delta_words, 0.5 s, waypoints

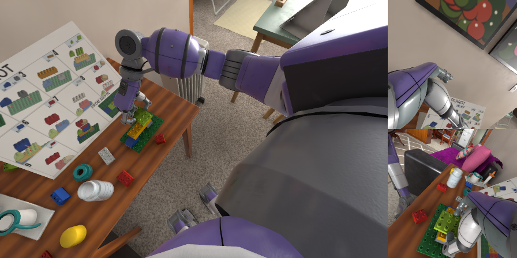R -188 458 256, 11 99 -7, -59 1 -81, 27, tips 16 18 107, 17 75 108, 6 45 63, -10 42 56. L -478 83 -12, 37 39 84, 91 4 -42, 96, tips 15 12 123, 24 -105 124, 6 -106 125, -10 -40 66. Base. Head -40 66. Camera 538, 0 91 41, 100 0 0

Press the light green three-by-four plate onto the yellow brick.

R left 3 down 20 near 1 tipnear 1 ccw 4 tipright 1 close 15t500504499i501495499m500500500r500500500 L right 0t500500500i500500500m500500500r500500500 B500500500
